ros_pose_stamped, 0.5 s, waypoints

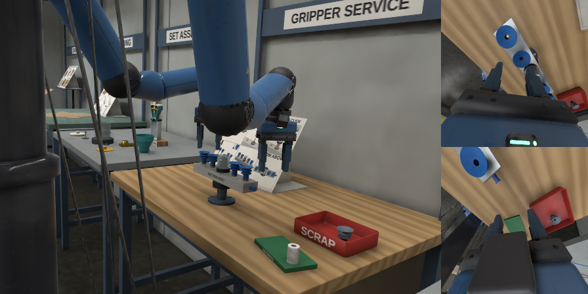R 491 -167 168, 0 0 -100, 69 -72 0, 54. L 580 106 177, 0 1 -100, 38 -92 -1, 49. Base. Camera -384 -557 387, 83 53 -18, 55 -84 5
right_pose: {position: {x: 0.4915, y: -0.1667, z: 0.1681}, orientation: {x: -0.928, y: -0.373, z: 0.000, w: 0.001}}
right_gripper: {position: 0.0542}
left_pose: {position: {x: 0.5798, y: 0.1059, z: 0.1770}, orientation: {x: -0.981, y: -0.196, z: -0.001, w: 0.003}}
left_gripper: {position: 0.0493}
base: {forward: 0.0000, left: 0.0000, turn_left: 0.000}

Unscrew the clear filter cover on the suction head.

right_pose: {position: {x: 0.4916, y: -0.1668, z: 0.1681}, orientation: {x: -0.928, y: -0.373, z: 0.001, w: -0.001}}
left_pose: {position: {x: 0.5791, y: 0.0436, z: 0.1784}, orientation: {x: -0.998, y: 0.057, z: 0.002, w: -0.001}}
